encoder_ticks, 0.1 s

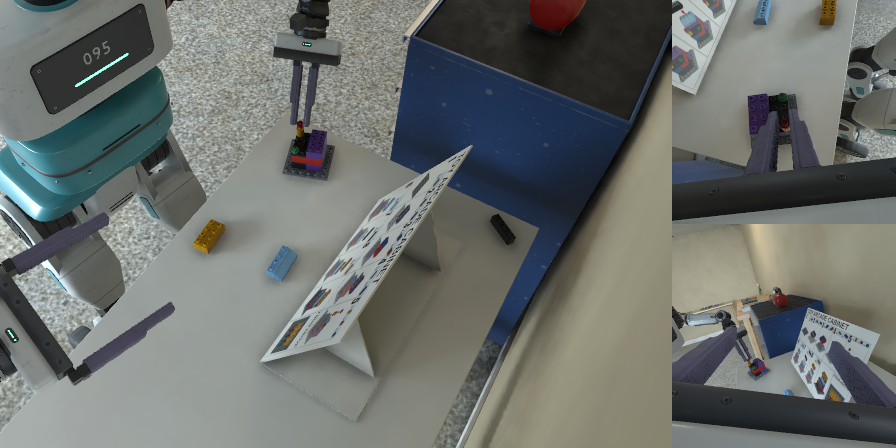R joints 32 49 -2 97 -49 81 -32, 456 -198 1127, 11 99 -7, 92 -13 -37, 128. L joints 103 124 -117 136 -79 61 -54, 264 323 855, 29 -50 -82, -86 -51 0, 15. Torso joints 322. Base. Camera 900 -369 1824, -35 46 -82, 76 65 4
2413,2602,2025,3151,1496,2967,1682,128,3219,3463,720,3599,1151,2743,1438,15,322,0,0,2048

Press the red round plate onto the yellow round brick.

2414,2602,2025,3151,1495,2967,1682,128,3216,3460,711,3596,1146,2735,1435,0,322,0,0,2048
